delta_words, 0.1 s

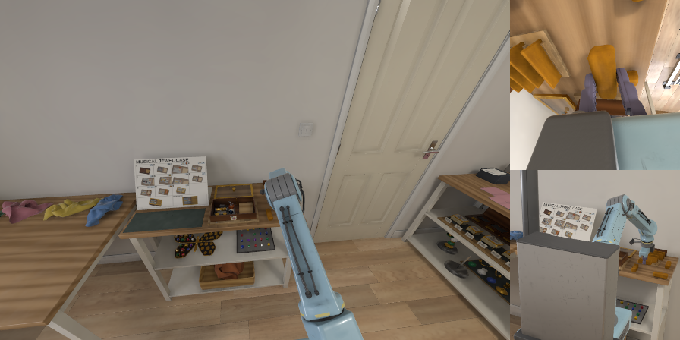R 130 667 727, -2 98 18, 8 18 -98, 28. Base. Camera 1535, 0 52 85, 100 0 0

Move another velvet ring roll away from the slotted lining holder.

R right 14 down 15 near 33 tipnear 1 ccw 1 close 9 B500500500
